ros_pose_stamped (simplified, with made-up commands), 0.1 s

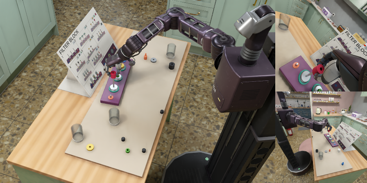R 509 -307 142, 0 0 -100, 99 -13 0, 22, tips 13 21 104, 20 55 106, 5 56 105, -8 36 48, -18 35 43. Base. Camera 562 749 1168, -11 -67 -74, -99 13 4
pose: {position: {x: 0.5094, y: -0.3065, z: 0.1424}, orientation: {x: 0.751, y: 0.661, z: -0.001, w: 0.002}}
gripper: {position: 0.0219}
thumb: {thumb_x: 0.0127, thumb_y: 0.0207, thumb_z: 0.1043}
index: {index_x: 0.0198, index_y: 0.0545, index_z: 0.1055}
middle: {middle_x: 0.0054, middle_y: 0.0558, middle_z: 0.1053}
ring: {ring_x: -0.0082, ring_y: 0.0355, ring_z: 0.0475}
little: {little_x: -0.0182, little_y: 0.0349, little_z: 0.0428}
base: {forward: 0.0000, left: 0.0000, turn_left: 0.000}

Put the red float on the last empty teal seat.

pose: {position: {x: 0.5095, y: -0.3054, z: 0.1390}, orientation: {x: 0.751, y: 0.661, z: -0.001, w: 0.001}}
gripper: {position: 0.0070}
thumb: {thumb_x: 0.0137, thumb_y: 0.0308, thumb_z: 0.1020}
index: {index_x: 0.0190, index_y: 0.0497, index_z: 0.1042}
middle: {middle_x: 0.0054, middle_y: 0.0520, middle_z: 0.1041}
ring: {ring_x: -0.0083, ring_y: 0.0348, ring_z: 0.0483}
little: {little_x: -0.0179, little_y: 0.0349, little_z: 0.0426}
base: {forward: 0.0001, left: -0.0001, turn_left: 0.000}
